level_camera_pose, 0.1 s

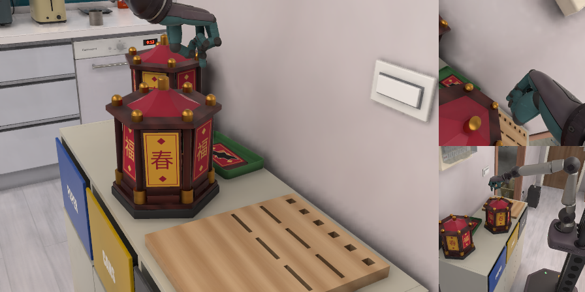R -28 257 941, 31 95 8, 77 -30 57, 0, tips 21 44 80, 17 47 124, 6 44 74, -10 40 66, -22 39 60. Base. Camera 1450, 1 42 91, 100 -2 0
R493564485531595508577470557000t500500500i500500500m500500500r500500500l500500500 B500500500

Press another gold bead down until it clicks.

R495568486526596510578473556000t501500501i500501501
